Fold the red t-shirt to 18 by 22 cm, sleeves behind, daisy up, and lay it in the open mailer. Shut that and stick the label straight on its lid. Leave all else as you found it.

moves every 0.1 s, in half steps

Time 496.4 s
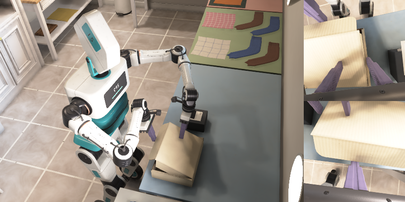C544 R482838519523597493469500405000e450777450 L522835527484598490529514595071e521758607

R510512497 L500504502
R508518498 L500506500
R508520498 L498506500
R508518498 L500506502
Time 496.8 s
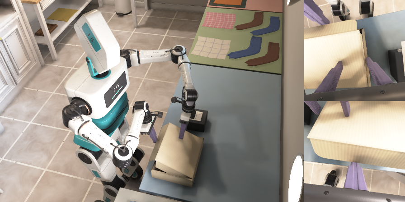C544 R484842518522597493469500405000e450779450 L521836527484598490529514595071e521758607

R510516497 L500506502
R510516497 L500506502
R510516497 L498506500
R510514495 L498506500
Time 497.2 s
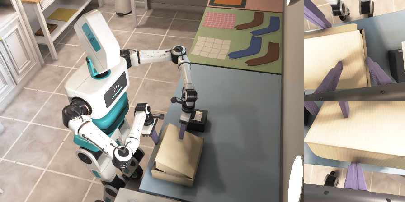C544 R486845517522597493469500405000e450780451 L521837527484598490529514595071e521758607

R508510496 L498506500
R508508498 L498506500
R508506498 L498506502
R508504498 L498506502
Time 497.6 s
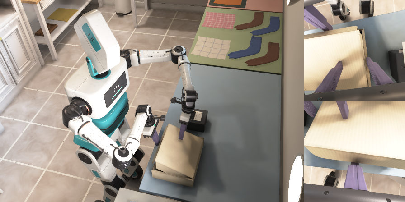C544 R487847517522597493469500405000e449781450 L521837527485598490529514595071e521759607

R508502498 L498508502
R508500498 L498508502
R510500497500502498500 L496510502
R510498497
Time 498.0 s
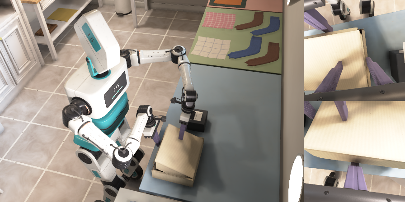C544 R488848517522597493469500405000e449781450 L521837527485598489529515595071e521759608

R510498497 L496512502
R510496497 L496512502
L496514502
R508494498
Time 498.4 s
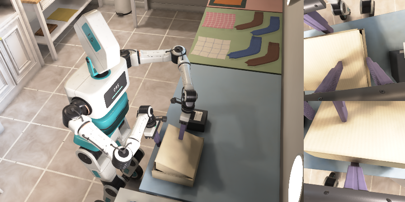C544 R489848516522597492469500405000e449781451 L521838527484598489529515595071e521759608

hold
hold
R506494500
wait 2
R508494500 L496512504
R510492499
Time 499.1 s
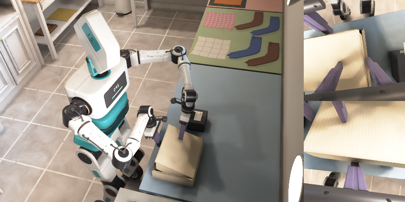C544 R489848516522597492469500405000e449781450 L521838527484598489529515595071e521759608

L494514504
R508492500
R510494497 L496514502
R510494497
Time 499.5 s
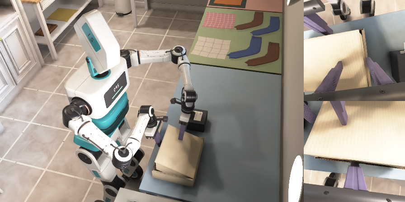C544 R490848516522597492469500405000e449781451 L521839527484598489529515595071e521759608

L496514504
R508494500
hold
L496508502
